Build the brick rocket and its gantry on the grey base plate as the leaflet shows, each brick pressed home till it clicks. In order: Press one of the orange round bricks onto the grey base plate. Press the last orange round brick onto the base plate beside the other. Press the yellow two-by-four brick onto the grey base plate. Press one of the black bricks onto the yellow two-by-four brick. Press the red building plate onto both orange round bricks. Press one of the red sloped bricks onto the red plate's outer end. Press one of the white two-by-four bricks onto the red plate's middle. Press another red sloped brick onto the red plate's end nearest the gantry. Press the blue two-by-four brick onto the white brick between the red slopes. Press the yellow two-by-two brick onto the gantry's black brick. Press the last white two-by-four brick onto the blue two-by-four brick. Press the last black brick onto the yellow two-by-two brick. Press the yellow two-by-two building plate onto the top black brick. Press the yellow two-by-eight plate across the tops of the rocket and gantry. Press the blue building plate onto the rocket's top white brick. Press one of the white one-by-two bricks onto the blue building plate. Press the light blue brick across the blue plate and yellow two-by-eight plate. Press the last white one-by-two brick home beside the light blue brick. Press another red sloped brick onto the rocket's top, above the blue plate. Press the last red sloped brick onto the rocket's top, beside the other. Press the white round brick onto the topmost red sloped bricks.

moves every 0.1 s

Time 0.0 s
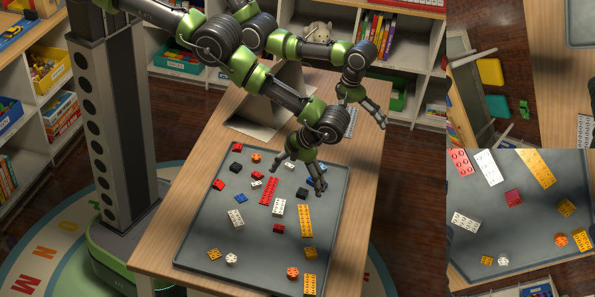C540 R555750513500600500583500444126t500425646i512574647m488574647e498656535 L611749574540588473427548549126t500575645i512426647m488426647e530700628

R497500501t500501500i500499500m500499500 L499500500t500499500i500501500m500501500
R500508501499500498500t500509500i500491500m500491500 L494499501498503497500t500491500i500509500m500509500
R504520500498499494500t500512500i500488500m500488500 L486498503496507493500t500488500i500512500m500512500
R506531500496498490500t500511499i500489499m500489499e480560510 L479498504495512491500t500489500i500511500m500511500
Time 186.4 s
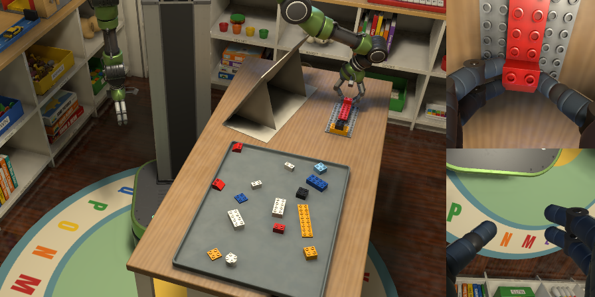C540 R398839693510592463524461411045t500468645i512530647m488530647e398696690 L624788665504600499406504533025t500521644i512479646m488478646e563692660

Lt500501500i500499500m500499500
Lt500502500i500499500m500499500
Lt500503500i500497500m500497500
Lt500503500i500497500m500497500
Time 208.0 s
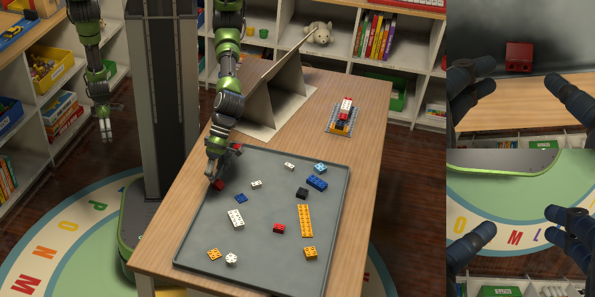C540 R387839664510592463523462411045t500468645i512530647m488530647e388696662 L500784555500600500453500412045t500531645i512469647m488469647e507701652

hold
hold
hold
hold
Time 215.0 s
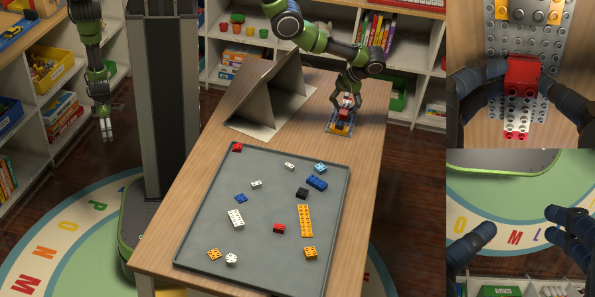C540 R387839665510592463523461411045t500468645i512530647m488530647e388696662 L615786643504600500406503535022t500520644i512480646m488481646e552692633

L501507502
L500505502
L500504501
L499504501
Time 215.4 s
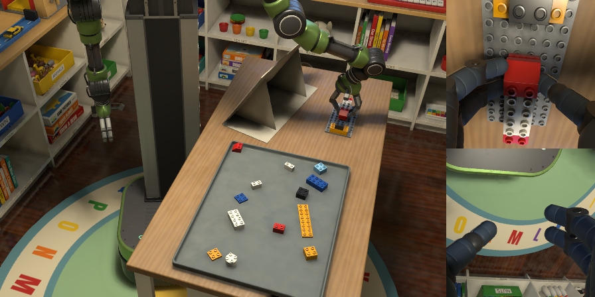C540 R387839665510592463523461411045t500468645i512530647m488530647e388696662 L616787643504600500406503535023t500520644i512480646m488480646e554691634

L500505500
L500508500
L500511499
L500513499
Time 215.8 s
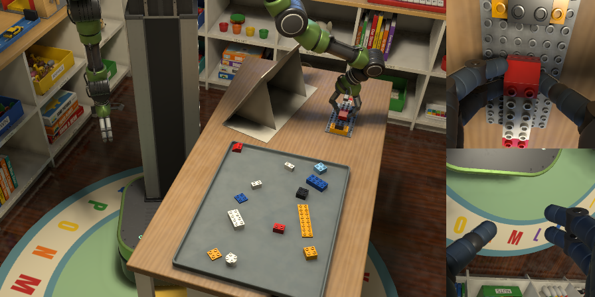C540 R387839665510592463523461411045t500468645i512530647m488530647e388696662 L616788643504600500406503535023t500521644i512480646m488480646e556690634

L500514499
hold
Lt500472487i500521492m500521492
hold
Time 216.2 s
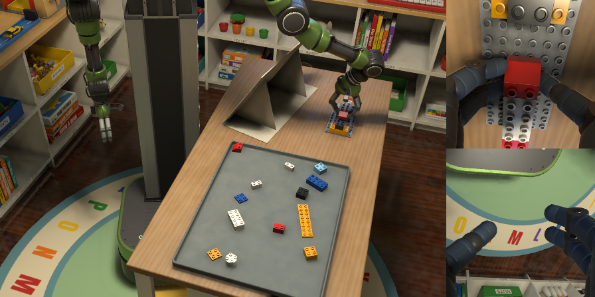C540 R387839665510592463523461411045t500468645i512530647m488530647e388696662 L616789643504600500406504535024t500522644i512480645m488480646e557689634

hold
L500506499
L500501500t500478492i500516495m500517495
L500500500t500492498i500506499m500506499
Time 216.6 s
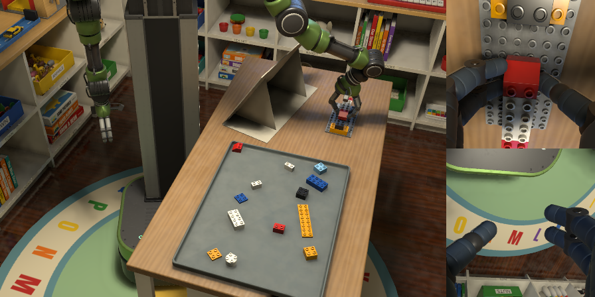C540 R387839665510592463523461411045t500468645i512530647m488530647e388696662 L616789643504600500406503535025t500522644i512480646m488480646e556690634

Lt500501500i500499500m500499500
Lt500502500i500499500m500499500
Lt500502499i500497499m500497499
Lt500503500i500497500m500497500
Li500497500m500497500
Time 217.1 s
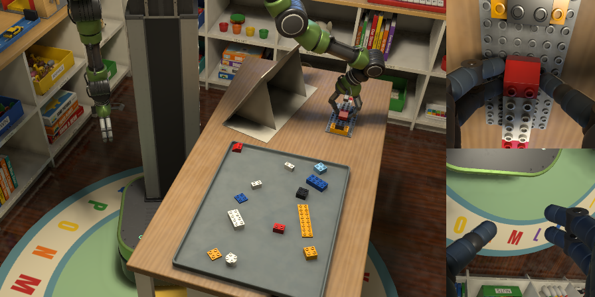C540 R387839665510592463523461411045t500468645i512530647m488530647e388696662 L616789643504600500406503535032t500526644i512477646m488477646e556690634

Li500497500m500496500
L499499499i500497500m500496500
L499488499t500502501i500497501
L498478497
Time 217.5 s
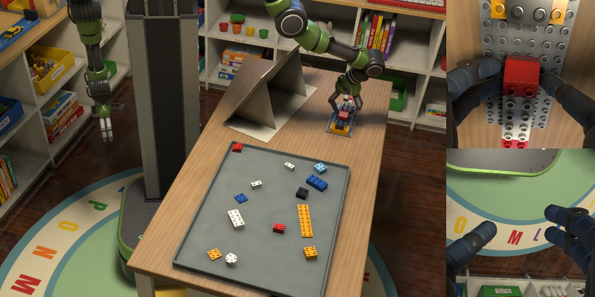C540 R387839665510592463523461411045t500468645i512530647m488530647e388696662 L616788643504600500406503535038t500528645i512473646m488473646e555691634

L496475490500498498500
L492478481499494496500i500499500
L486486465498488492500
L480492451497482488500
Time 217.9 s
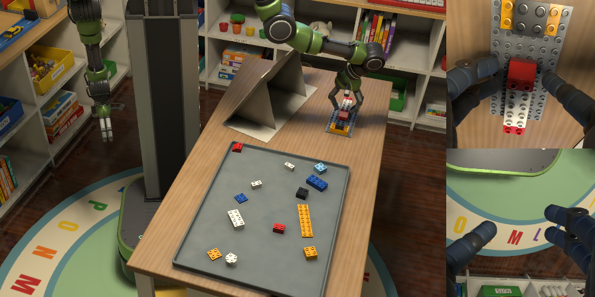C540 R387839665510592463523461411045t500468645i512530647m488530647e388696662 L614780638508600500405507529040t500529645i512472647m488472646e545696632

L476497439497476489500
L474500433497472493500
L474502429497470500500
L473504428496470507500
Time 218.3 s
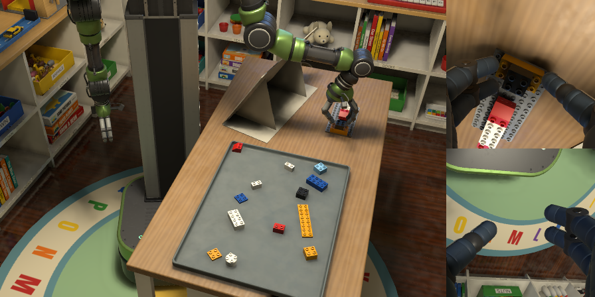C540 R387839665510592463523461411045t500468645i512530647m488530647e388696662 L606779618517599501401517501040t500529645i512472647m488472646e532700628

L474505426496472512500
L474506426497474514500
L474506425497474511500
L473506424497473507500
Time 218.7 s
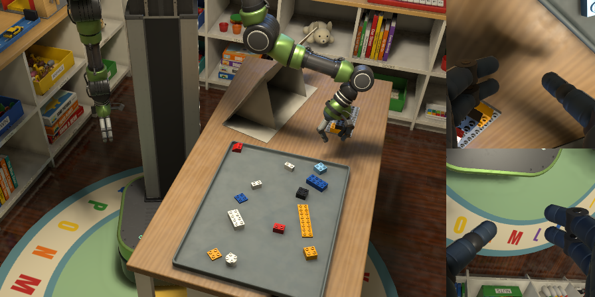C540 R387839665510592463523461411045t500468645i512530647m488530647e388696662 L597781595504600502404505471040t500529645i512471647m488472646e533700624

L471506424498472504500
L471505425498472502500
L473505430498473501500
L476506437498475501500
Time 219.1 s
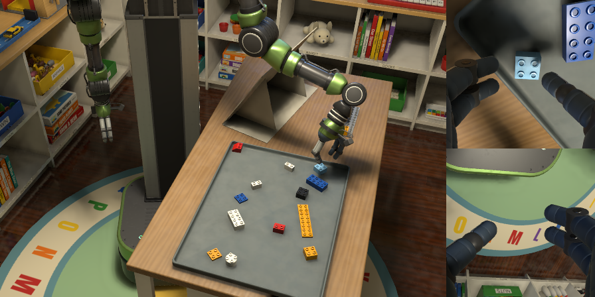C540 R387839665510592463523461411045t500468645i512530647m488530647e388696662 L588782571501600502417502444040t500529645i512471647m488472646e530700619

L481509450498480501500
L486512463498486500500
L492510478498491500500
L496507489
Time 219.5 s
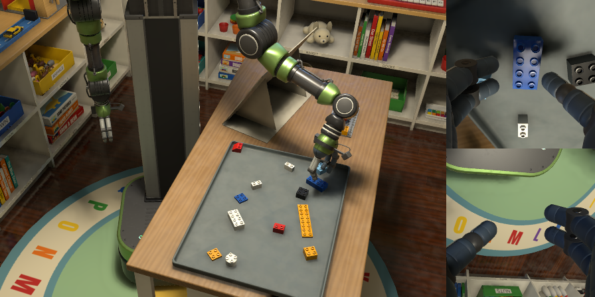C540 R387839665510592463523461411045t500468645i512530647m488530647e388696662 L582785558500600501429501430040t500529645i512471647m488472646e529700616

hold
hold
hold
hold
L497506501
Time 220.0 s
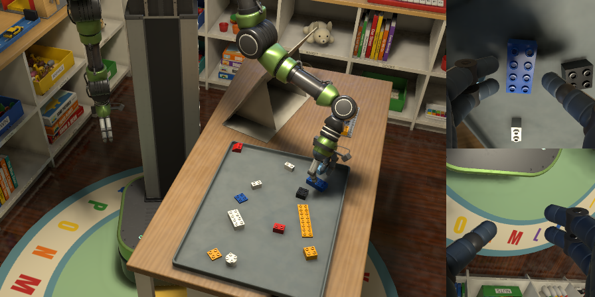C540 R387839665510592463523461411045t500468645i512530647m488530647e388696662 L582786557500600500430500428040t500529645i512471647m488472646e529700616

L495510502500499500500
L494515502
L496518502
L497518501500499499500
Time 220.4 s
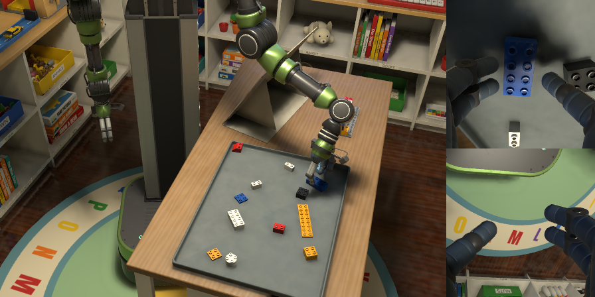C540 R387839665510592463523461411045t500468645i512530647m488530647e388696662 L580790557500600500431500428040t500529645i512471647m488472646e529700616

L499516500t500496500i500504500m500503500
L499512500t500488500i500512500m500511500
Lt500488500i500512500
L500504500t500489500i500512500m500511500
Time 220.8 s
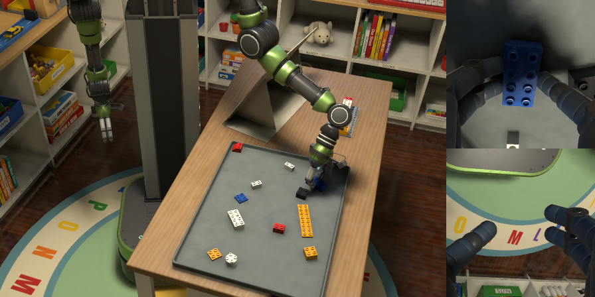C540 R387839665510592463523461411045t500468645i512530647m488530647e388696662 L580793557500600500431500427028t500522646i512478647m488478647e530699615

Lt500494497i500504498m500503498
Lt500483492i500513494m500512495
Lt500473486i500521491m500520492
Lt500471486i500523491m500522492
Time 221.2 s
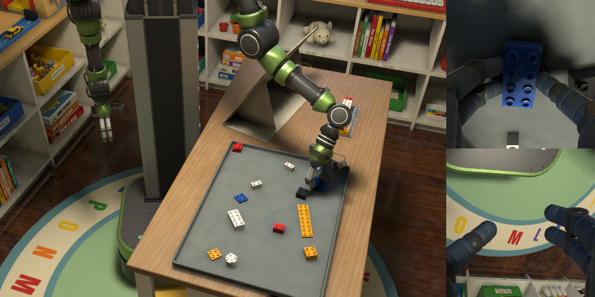C540 R387839665510592463523461411045t500468645i512530647m488530647e388696662 L580794557500600500431500427026t500521645i512478646m488478646e530699615

L500500500t500473487
L500492501m500522492
L500483501
L502476505500502500500
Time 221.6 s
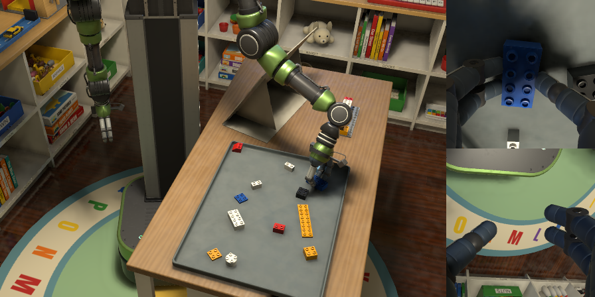C540 R387839665510592463523461411045t500468645i512530647m488530647e388696662 L580792557500600500431500427025t500520645i512478646m488478646e529700616

L503474511500504500500
L508479524500508500500
L513485538500512500500
L519490552501517500500
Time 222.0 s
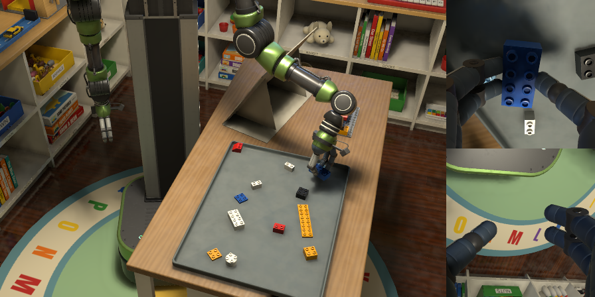C540 R387839665510592463523461411045t500468645i512530647m488530647e388696662 L582784563501600500426500433025t500520644i512478646m488478646e527701619

L523491562501521500500
L526491568501523500500
L526491571501524499500
L526491572502523496500
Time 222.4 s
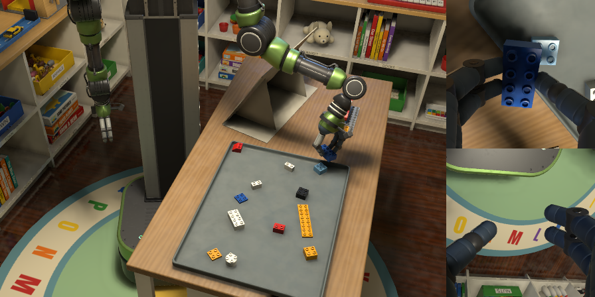C540 R387839665510592463523461411045t500468645i512530647m488530647e388696662 L591781584501600500412501452025t500520644i512478646m488478646e529700623

L525491572502522492500
L524491572503521488500
L523491572504521485500
L523492571505523486500
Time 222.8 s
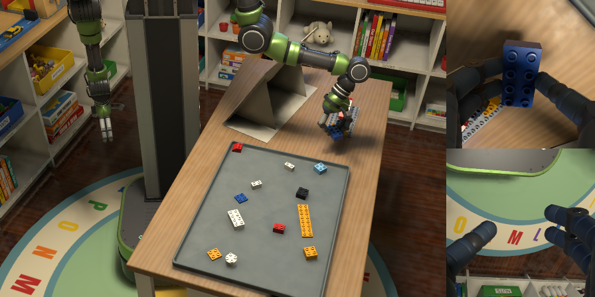C540 R387839665510592463523461411045t500468645i512530647m488530647e388696662 L600778607512599499404512474025t500520644i512478646m488478646e528701628

L524494571505526488500
L525497570506528494500
L526499570505529499500
L526500569505528506500
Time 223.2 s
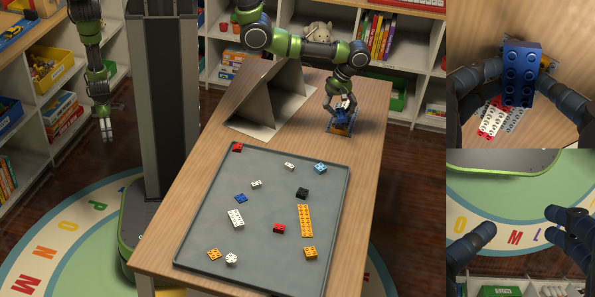C540 R387839665510592463523461411045t500468645i512530647m488530647e388696662 L609776629521598498402521504025t500520644i512478646m488478646e530701631

L526501567504526511500
L523501560504521513500
L520502550503516513500
L514507536502511509500
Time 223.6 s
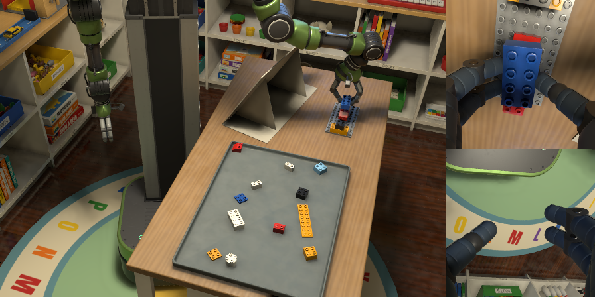C540 R387839665510592463523461411045t500468645i512530647m488530647e388696662 L617777648509600497405509529025t500520644i512478646m488478646e547695636

L509511523502507506500
L504510512
L501506505
hold
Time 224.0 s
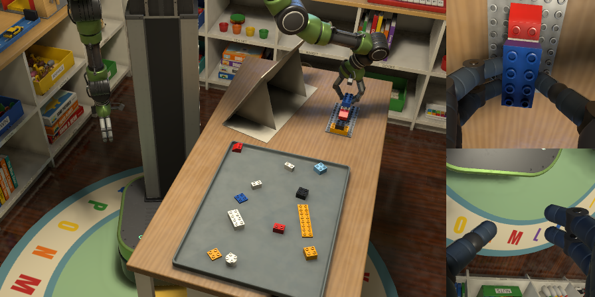C540 R387839665510592463523461411045t500468645i512530647m488530647e388696662 L619779654503600498406503535025t500520644i512478646m488478646e556690638

hold
L500501500
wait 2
L500502500
L500503500500499500500
